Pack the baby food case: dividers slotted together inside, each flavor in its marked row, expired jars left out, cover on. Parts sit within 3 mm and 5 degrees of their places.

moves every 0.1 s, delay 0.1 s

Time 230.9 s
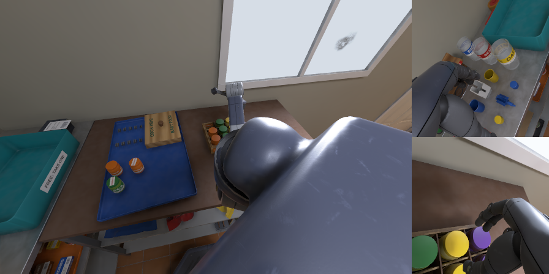C548 R531633414500600500541500591056t515511625i524582625m506582625r490542563l479539558e527620322 L362580211500600500590500456096t515512623i521394624m504394625r487393622l472396602e403574138 E444547

R452500475500491500500r500500502
R453500475499491501500r500499501
R453499474499490501500r500499501
R453499474500491500500r500499501e492506489
R453500475500491500500e493505491
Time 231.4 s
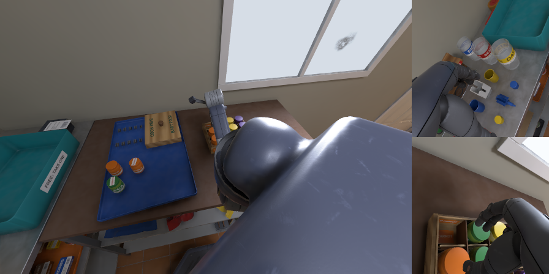C548 R504633400500600500524500597055t515512625i524582625m506582625r490540566l478539560e520626314 L362580211500600500590500456096t515512623i521394624m504394625r487393622l472396602e403574138 E444547

R453500476499490501500
R452500475499491501500
R452500475500491500500
R453499475500490500500
R453499475500491501500
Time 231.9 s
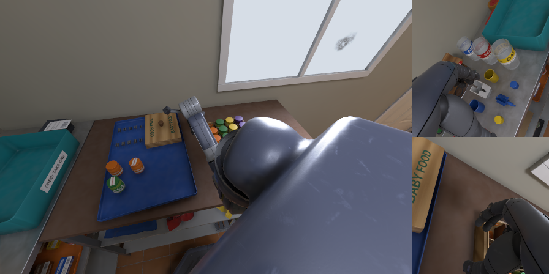C548 R477634386500600500506500600055t515512625i524582625m506582625r490540566l478539560e515629310 L362580211500600500590500456096t515512623i521394624m504394625r487393622l472396602e403574138 E444547

R453500475500491501500
R453500475499491500500e489497505
R453500476499490500500e488495508
R453500476500490500500e486495507
R453499475500491501500
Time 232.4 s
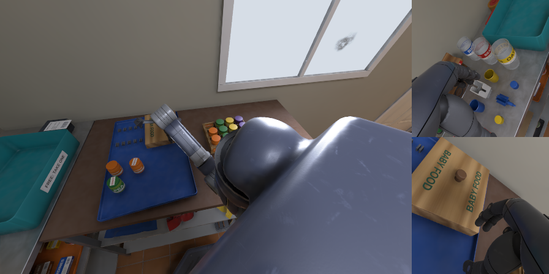C548 R450634373500600500488500599055t515512625i524582625m506582625r490540566l478539560e508628311 L362580211500600500590500456096t515512623i521394624m504394625r487393622l472396602e403574138 E444547

R453499475500491501500
R453499475500491500500
R453500475500491500500
R453500475500490501500
R453499476499490501500
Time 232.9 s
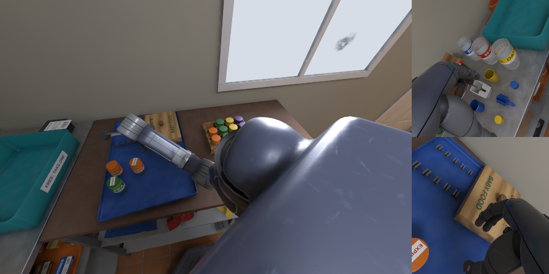C548 R423634359501600500471500596055t515512625i524582625m506582625r490540566l478539560e497624315 L362580211500600500590500456096t515512623i521394624m504394625r487393622l472396602e403574138 E444547

R454499476500491501500e474486507
R454499475500491501500
R454499476500491501500
R455501477500491501500
R460503479500491501500
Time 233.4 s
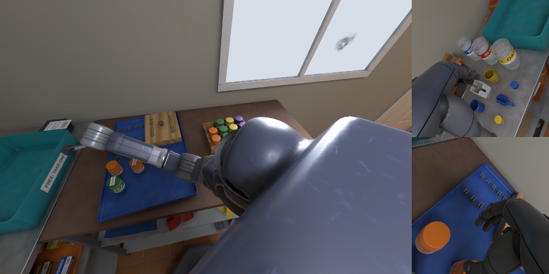C548 R397634346500600500454500589055t515512625i524582625m506582625r490540566l478539560e482616317 L362580211500600500590500456096t515512623i521394624m504394625r487393622l472396602e404574138 E444547

R475509486
R490513494500498500500
R499509499
R502503501500500501500
R502500501
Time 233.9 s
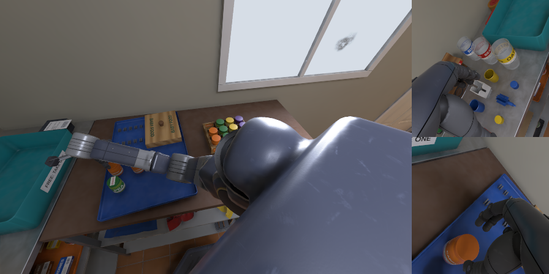C548 R387638341500600500448500586055t515512625i524582625m506582625r490540566l478539560e475613315 L362580211500600500590500456096t515512623i521394624m504394625r487393622l472396602e404574138 E444547

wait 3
R502500501
hold
R502499501
R502499501
hold
hold
R502506500
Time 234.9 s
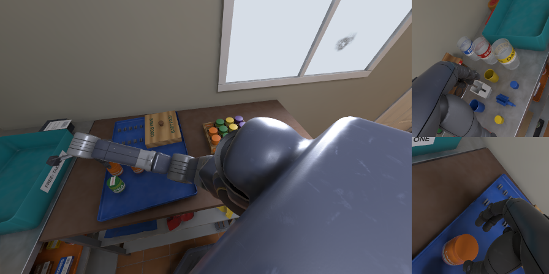C548 R387638341500600500449500586055t515512625i524582625m506582625r490540566l478539560e476613315 L362580211500600500590500456096t515512623i521394624m504394625r487393622l472396602e404574138 E444547

R502512500
R502514500
R501512500
R501512499
R502510499
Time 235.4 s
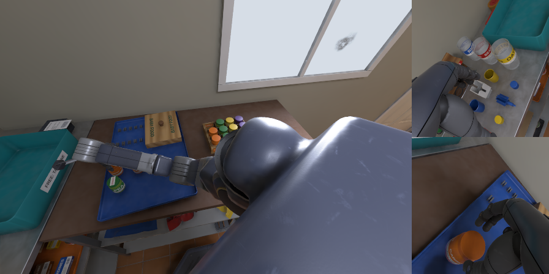C548 R387645341500600500449500586055t515512625i524582625m506582625r490540566l478539560e477615314 L362580211500600500590500456096t515512623i521394624m504394625r487393622l472396602e404574138 E444547

R502506500
hold
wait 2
Rt500505500i500495500m500495500
R501500500
Rt500505500i500495500m500495500
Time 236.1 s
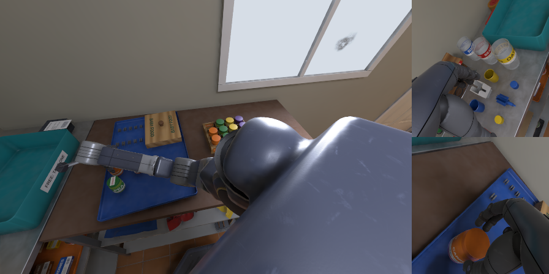C548 R387647341500600500449500586053t515513625i524581625m506581625r490540566l478539560e478616313 L362580211500600500590500456096t515512623i521394624m504394625r487393622l472396602e404574138 E444547

Rt500504500i500495500m500495500
Rt500504500i500495500m500495500
Rt499500500i499500500m500499500
Rt500507499i499498500m500498499r500500499l501500499
Rt501514497i499495499m500495498r500500497l501500497
Rt501518497i499492499m500492498
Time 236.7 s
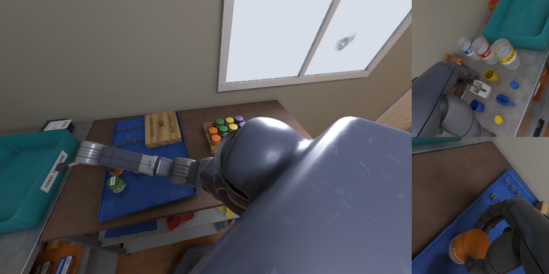C548 R387647341500600500449500586044t515517625i524575625m506576626r490540566l479539560e478616313 L362580211500600500590500456096t515512623i521394624m504394625r487393622l472396602e404574138 E444547

R502497501r500500497l501500497
R501489501t501517497i499491499m500490498r500500497
R502478501m500490497l500500498e496492507
R506465503500498500500r500500497l500500498
R512455506500497500500
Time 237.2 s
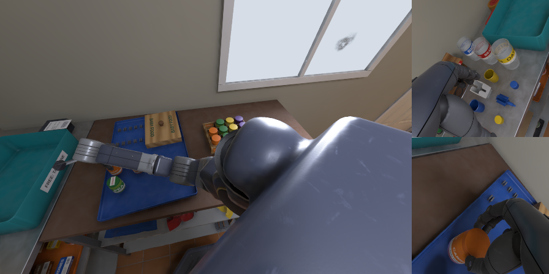C548 R387643341500600500449500586041t515519624i524575626m506575626r490540561l479539555e477615314 L362580211500600500590500456096t515512623i521394624m504394625r487393622l472396602e404574138 E444547

R523457513500495500500r500501497l500501498
R533466520499493500500
R541479525499493500500
R546490527500494500500r500501498l500501498
R548496528500495500500e533511507
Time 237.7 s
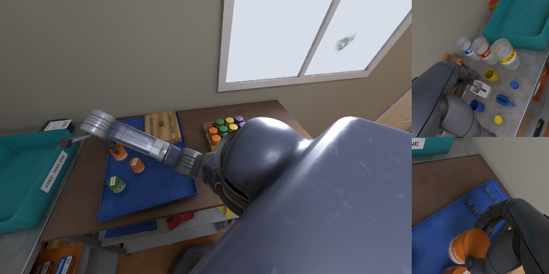C548 R401624349500600500440500580041t515518624i524574626m506575625r490541558l478540553e484614321 L362580211500600500590500456096t515512623i521394624m504394625r487393622l472396602e404574138 E444547

R547498528500495500500
R547499528500495499500r499502499l500501499
R547499528500495500500
R547499528500495500500
R547500528500495500500
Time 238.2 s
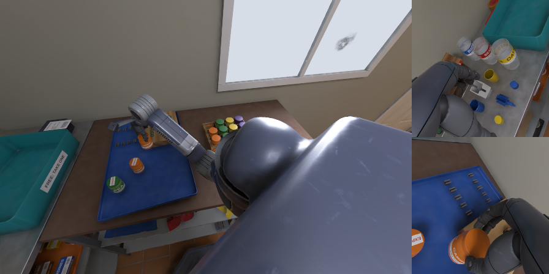C548 R427623365499600500433500574041t515518624i524574626m506575625r490543556l478542551e501620321 L362580211500600500590500456096t515512623i521394624m504394625r487393622l472396602e404574138 E444547

R547499528500495500500
R547499528500495499500
R547499528500495499500e522497505
R547499528500495500500
R548499528500495500500
